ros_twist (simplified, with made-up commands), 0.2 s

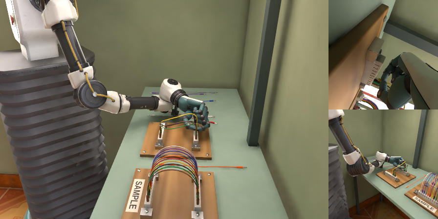R 313 -556 46, -62 -73 -30, 76 -65 0, 0, tips 17 38 106, 19 52 108, 7 45 62, -10 43 56, -22 42 51. Base. Camera -226 -1154 513, 51 74 -44, 82 -57 -1

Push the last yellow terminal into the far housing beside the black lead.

twist: {linear: {x: 0.004, y: -0.001, z: -0.021}, angular: {x: 0.10, y: -0.07, z: 0.00}}
gripper: {position: 0.000}
thumb: {thumb_x: 0.000, thumb_y: 0.000, thumb_z: 0.000}
index: {index_x: 0.000, index_y: 0.000, index_z: 0.000}
middle: {middle_x: 0.000, middle_y: 0.000, middle_z: 0.000}
ring: {ring_x: 0.000, ring_y: 0.000, ring_z: 0.000}
little: {little_x: 0.000, little_y: 0.000, little_z: 0.000}
cmd_vel: {linear: {x: 0.000, y: 0.000}, angular: {z: 0.00}}
